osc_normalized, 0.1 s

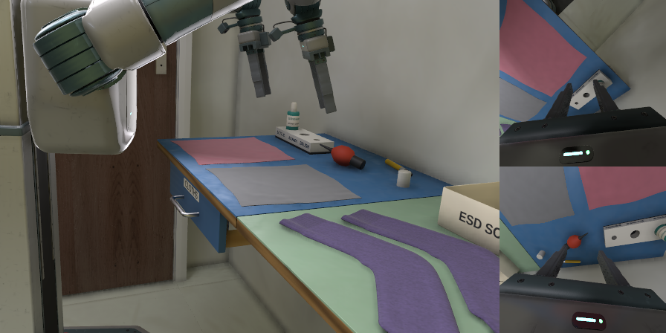R 581 112 962, 31 -5 -95, 10 100 -2, 76. L 455 327 960, 24 -11 -97, 40 91 0, 52. Base. Camera 234 -1080 1139, 13 95 -27, 99 -12 6

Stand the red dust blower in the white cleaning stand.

[0.017, -0.016, -0.017, -0.019, -0.041, -0.192, -0.19, 0.000, 0.000, 0.000, 0.000, 0.000, 0.000, 0.19, 0.000, 0.000, 0.000]
